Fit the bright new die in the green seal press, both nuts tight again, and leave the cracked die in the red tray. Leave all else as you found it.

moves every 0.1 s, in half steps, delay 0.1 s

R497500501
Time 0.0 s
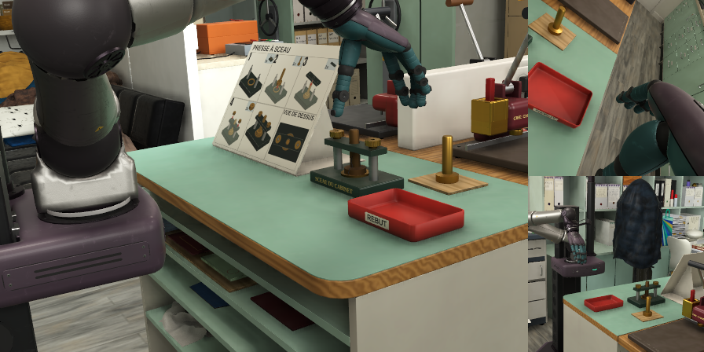C515 R535538477500600500591500540096t515488623i521606624m504606625r487607622l472604602e457502395

hold
Ri501500500r500489501l500498501
Ri502500500m501500500r500458494l502476507
Rm502500500r502437467l506446496
R500498500m502500500r503449447l507439468
Ri501500500r502476456l505461455
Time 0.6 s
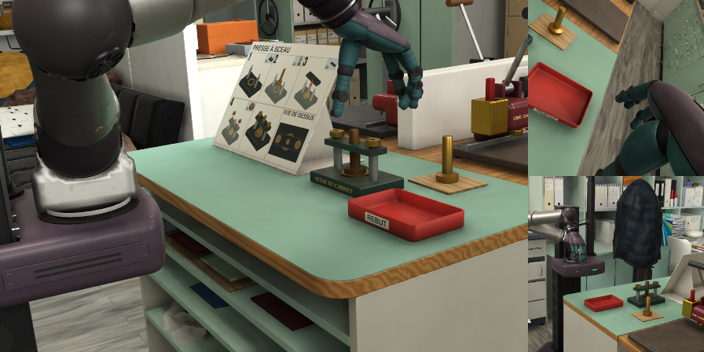C515 R535539477500600500591500540096t515488623i523605624m505606625r488563614l474577609e457502395

Rl501489465
Rr500500496l500501484
Rt500501500i500499500m500499500r500501495
R500500518500508500500t500512501i500485501m500488500r500501496l501500497
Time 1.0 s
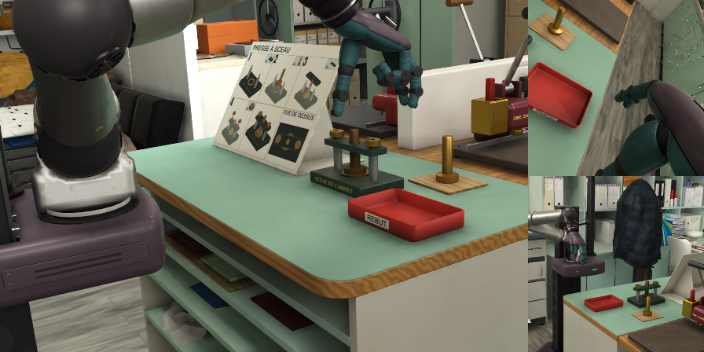C515 R535538477500600500591500540096t515488623i524605624m506606625r490539570l478539563e457502395

R504502542500520500500i500485501
R509504580500538500500t500514501i500487500m500488500
R515508614500554500500t500512500i500489500m500488500l500500499e555382614
R519510639498566499500t500513500i500488500m500488500e571368655
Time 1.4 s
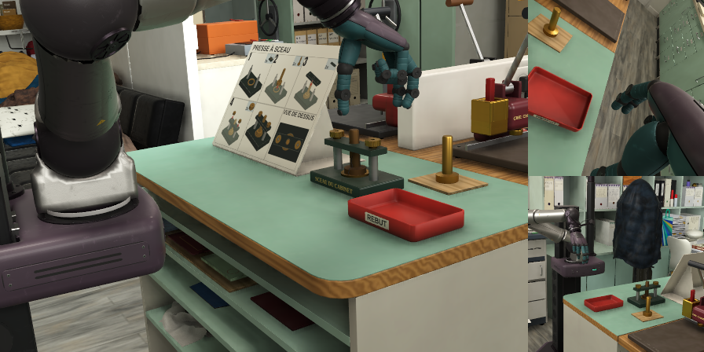C515 R536539481499600500594500533077t515500624i524590625m506594625r490540566l479539560e459496399

R522512651498572499500t500513500i500488500m500488500e579374684
R522514651499574497500t500512500i500494500m500488500e566384706
R521512644500570496500i500495500m500495500e556408708
R518512636500568496500t500502500i500497500m500495500e560444695
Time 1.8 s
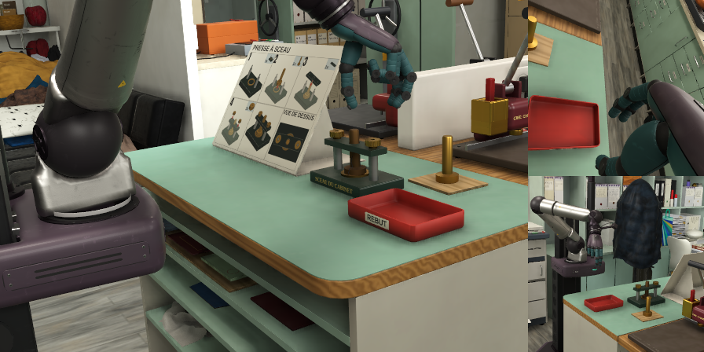C515 R539541503498600499600502498047t515516624i524577625m506579625r490540566l479539560e471477424

R517514633500566496500t500498500i500499500m500499500e576484680
R518518636502566496500t500503499i500498499m500496499r500500499e593520673
R518530640501568498500t500501500i500499500m500499500r501500500e601548676
R519540647499570497500t500508499i500496500m500496499r500500499l500500499e598570686
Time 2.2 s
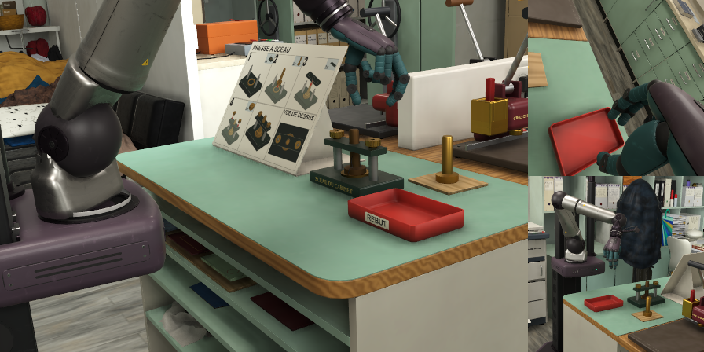C515 R543544524499600500593501463041t515518624i524574625m506575625r490540566l479539560e482471452

R516554639499566497500t500500501i500500501m500500501e584584684
R513566627499560497500r500500501l501500500e566590670
R507568595498544499500t500497500m500501500r500500501e545580631
R504562560498530499500l500500501e530562588
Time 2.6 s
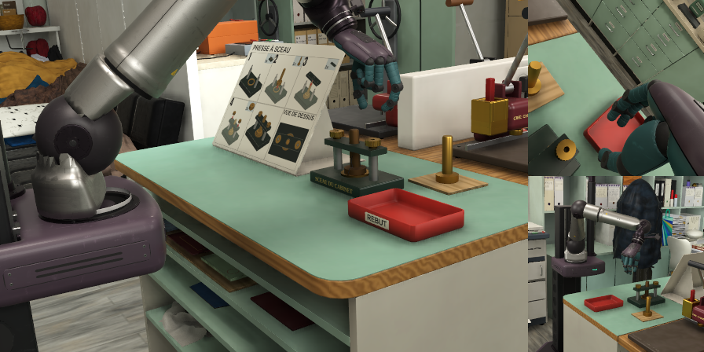C515 R546551545500600500574501433037t515521625i524573626m506573626r490540565l479539559e496483479

R501544530
R499526511
hold
hold
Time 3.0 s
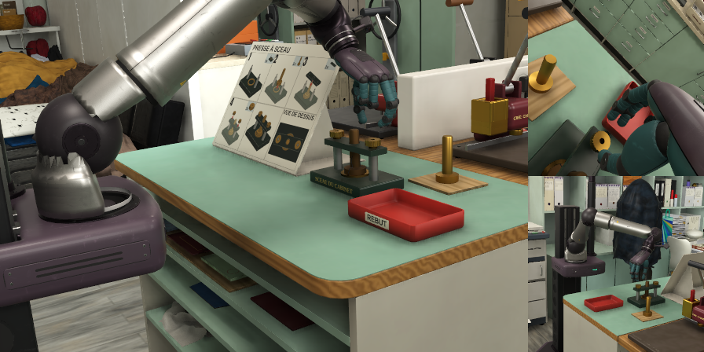C515 R547559553500600499565500424038t515520624i524573626m506573625r490540566l478539560e500490490

hold
hold
R499498497
hold
R498496495
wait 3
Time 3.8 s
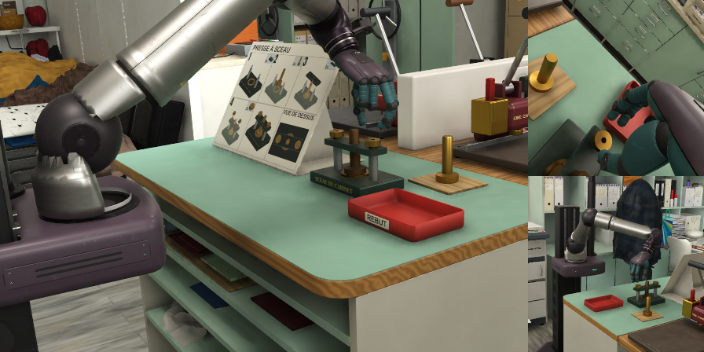C515 R547560553500600499565500424038t515520624i524573626m506573625r490540566l478539560e500490490

R496512494
R494528490503500499500
R493540488
R494542490
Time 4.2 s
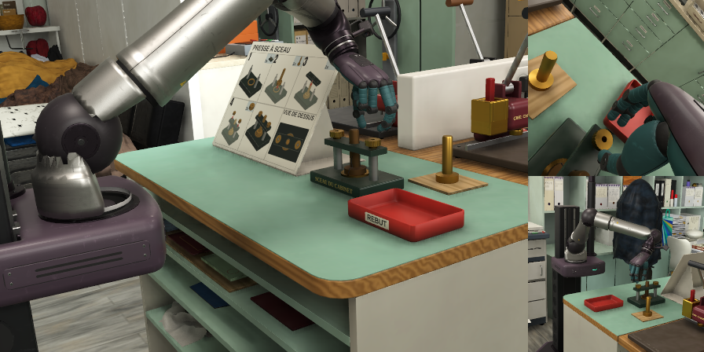C515 R547562552500600500565500424038t515520624i524573626m506573625r490540566l478539560e500490490

R496536494
R497528496
R499518497
hold
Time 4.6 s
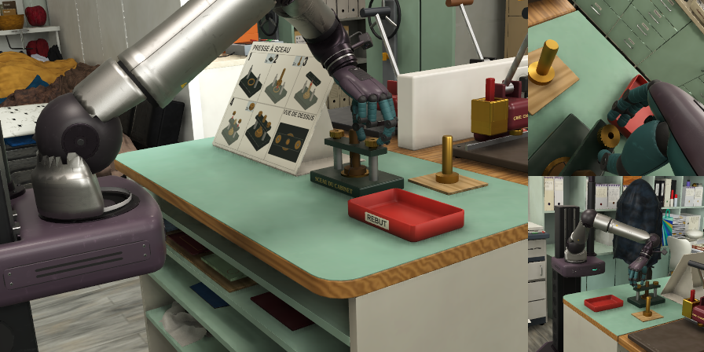C515 R546567552500600500565500424038t515520624i524573626m506573625r490540566l478539560e501491489

hold
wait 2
Rt500504500i500493499m500496500
hold
R499498497500498500500t500504500m500496500
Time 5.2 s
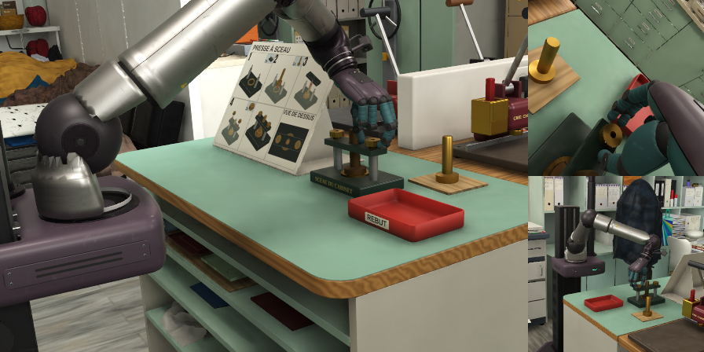C515 R546568552500600501565500424037t515521624i524572626m506573625r490540566l478539560e501492489

R499498497500496500500t500504500i500496500m500496500
R499498497500492500500i500496500m500496500e504504493
R499498497500488500500t500503500i500499500m500496500
R497498496500480500500t500499500i500501500m500496500
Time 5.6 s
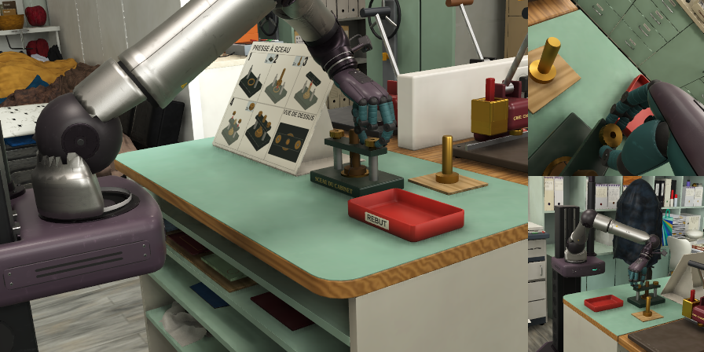C515 R546568552500600500566500425026t515525624i524566625m506567625r490540566l478539560e501492489

R496498498500472500500i500502500m500496500
R499498497500458500500t500505499i500497499m500499499
R498498499500446500500t501515496i499492498m500495497r500500497l501500498e498482454
R498498499502430501500t501516496i499492498m500494497
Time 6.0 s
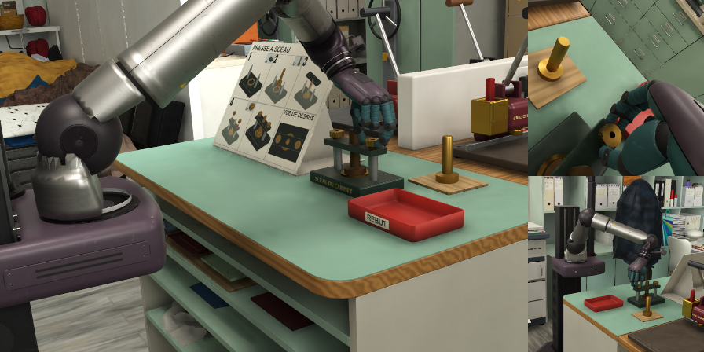C515 R546568552500600500575500434026t515525624i524566625m506564625r490540566l478539560e501490486

R499498497502414501500t501516496i499491498m500493497r500500497l501501497
R499498497502394501500t501517495m500492497r500500497l501500497e495478402
R499498497500376500500t501518495i498491497r500500497
R498498499501364498500t501519495i498490497m500492497r500500497l500500498e504508368
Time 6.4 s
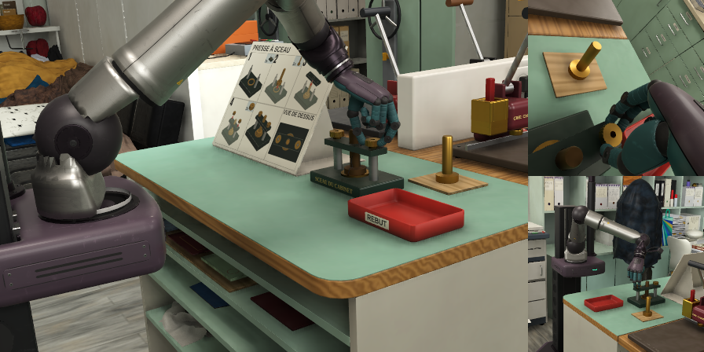C515 R546568552499600500595501470022t515527624i524565625m506564624r490540563l479540557e500487475

R496498498501358498500t502521494i498489497m500491497r500500497l500500498
R496498498503362499500t502524492i498488496m500490496l500500498e524558369
R496498498503368499500t502525491i498487496m500489495r500501497l500501498
R498498499503374499500l500501498e546614398
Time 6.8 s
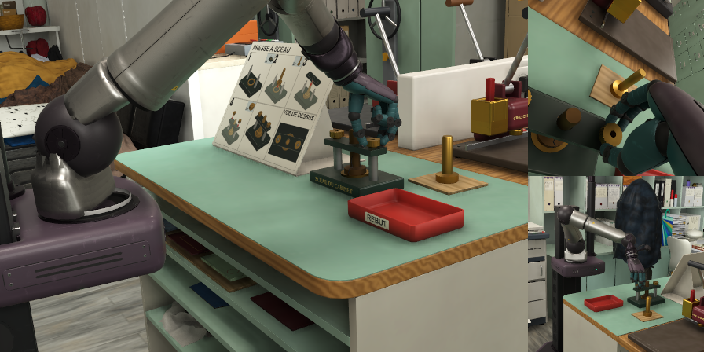C515 R546568552499600499591502540022t515528624i524565625m506564625r490540559l479539554e501489456

R498498499503378499500t502524492
R498498499502378501500r500501499l500501499e556656445
R499498497502376501500
R499498497502370501500e551650514
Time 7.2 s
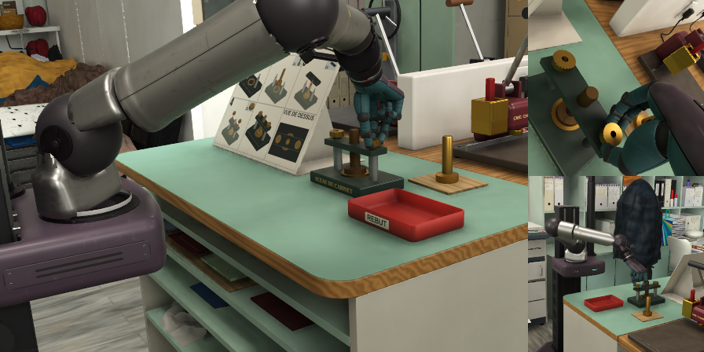C515 R546568552500600498548502588021t515528624i524565625m506564624r490541557l478541552e508507443

R498498499504364502500m500488496r499501499l500501499
R498498499504358502500e543604590
R496498498502354501500
R496498498502352501500
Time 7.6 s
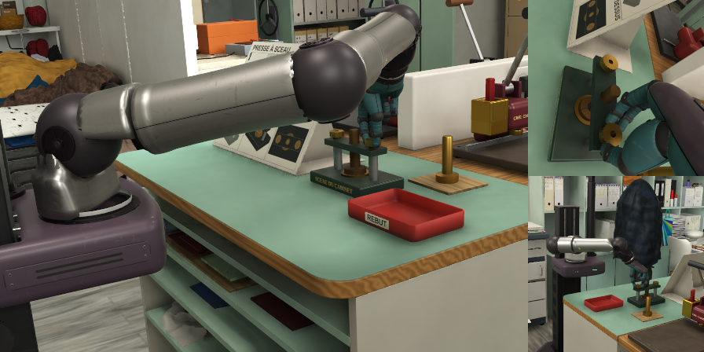C515 R546568552500600498481502598021t515529624i524565625m506565625r490542556l478542551e516527448

R496498498502352501500e515518665
R496498498501360503500
R496498498501396503500
hold
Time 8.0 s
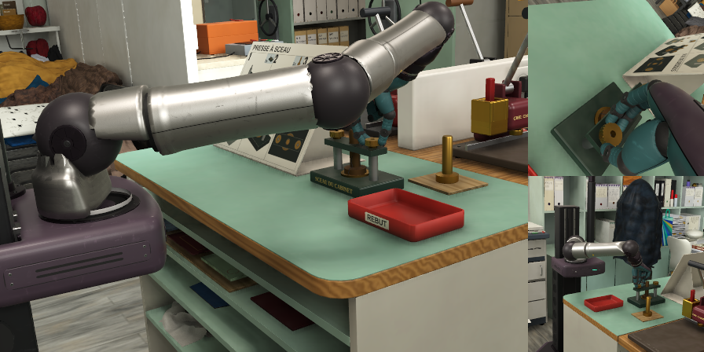C515 R546568552501600500418501558021t515529624i524565625m506564625r490542556l478542551e519532470

hold
R497498496498490499500
hold
R497498496
